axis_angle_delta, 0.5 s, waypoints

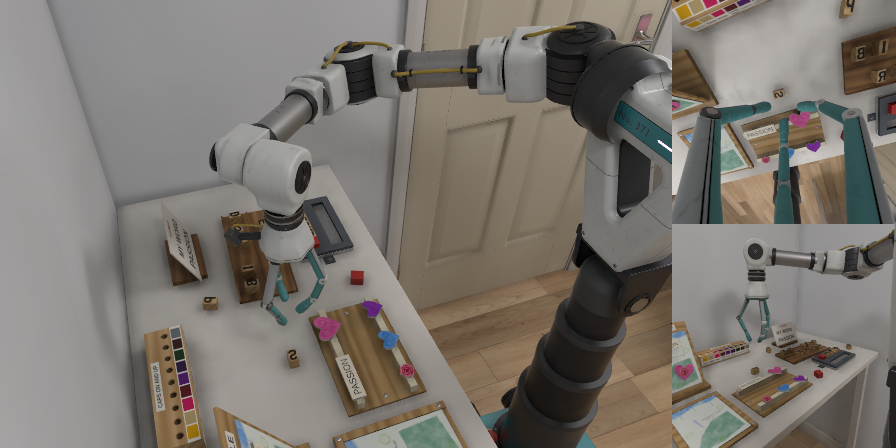R 535 -140 141, -1 0 -100, -72 -69 0, 34, tips 0 -29 199, 25 15 199, -9 6 200. Base. Camera 655 490 892, -23 -72 -66, -95 30 0

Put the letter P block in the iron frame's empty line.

position: 9.8 -11.0 -6.1; rotation: -0.01 -0.01 -1.00 64.7; gripper: 3.3; index: 0.0 0.0 0.0; middle: 0.0 -0.1 0.0
base: 0.0 0.0 0.0
